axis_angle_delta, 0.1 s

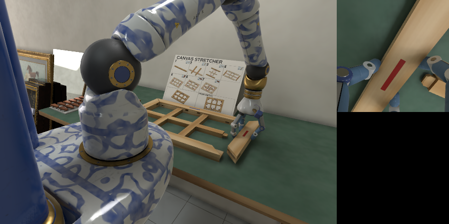R 536 -196 39, -4 -2 -100, 5 100 -2, 64, tips 0 -28 148, 37 27 146, -38 25 146. Base. Camera -214 -298 404, 79 48 -38, 53 -85 3

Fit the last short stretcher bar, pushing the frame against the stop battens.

position: 0.0 0.5 -0.9; rotation: 0.54 0.29 0.79 0.9; gripper: 4.9; thumb: 0.0 2.7 -1.3; index: -0.9 -2.0 -0.3; middle: 0.9 -1.9 -0.3
